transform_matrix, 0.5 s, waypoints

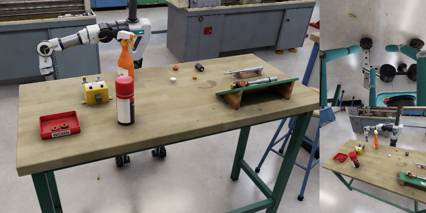R 191 -409 410, -8 37 -92, -88 41 24, 65, tips 0 -39 199, 34 20 200, -34 19 199. Base. Camera 1988 -496 1714, -79 29 -54, 32 95 3
matrix: -0.472 -0.878 -0.076 0.191 -0.831 0.414 0.373 -0.409 -0.296 0.239 -0.925 0.410; gripper: 0.065; thumb: 0.000 -0.039 0.199; index: 0.034 0.020 0.200; middle: -0.034 0.019 0.199
base: 0.000 0.000 0.000

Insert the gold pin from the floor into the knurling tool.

matrix: -0.470 -0.881 -0.061 0.198 -0.831 0.418 0.368 -0.408 -0.299 0.223 -0.928 0.303; gripper: 0.066; middle: -0.033 0.020 0.199
